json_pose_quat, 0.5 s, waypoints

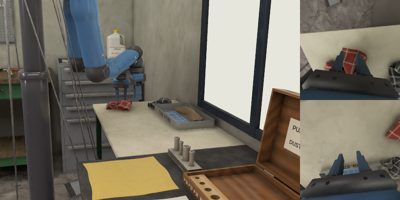R 370 70 927, 7 0 -100, 0 100 0, 40. L 350 398 841, 0 0 -100, 96 -27 0, 37. Base. Camera -31 -1522 1289, 27 93 -23, 96 -28 1
{"right": {"position": [0.370, 0.070, 0.927], "rotation": [0.033, -0.002, 0.999, 0.000], "gripper": 0.040}, "left": {"position": [0.350, 0.398, 0.841], "rotation": [0.001, 0.796, 0.605, -0.001], "gripper": 0.037}, "base": [0.000, 0.000, 0.000]}

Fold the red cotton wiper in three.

{"left": {"position": [0.350, 0.398, 0.814], "rotation": [0.001, 0.798, 0.603, -0.001]}}
